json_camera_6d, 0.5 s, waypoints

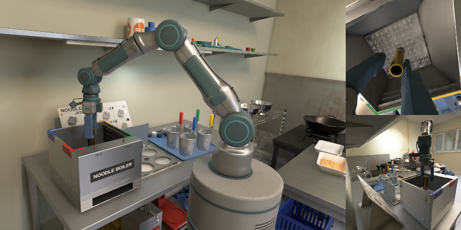R -355 79 1011, -6 96 27, -10 -28 96, 44. Base. Camera 602, 6 -96 -27
{"arm": {"position": [-0.355, 0.079, 1.011], "rotation": [-0.993, -0.034, -0.112, -0.098, -0.275, 0.956], "gripper": 0.044}, "base": [0.000, 0.000, 0.000]}

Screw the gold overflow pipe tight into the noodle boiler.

{"arm": {"position": [-0.355, 0.053, 1.007], "rotation": [-0.993, -0.033, -0.110, -0.097, -0.274, 0.957], "gripper": 0.044}, "base": [0.000, 0.001, 0.000]}
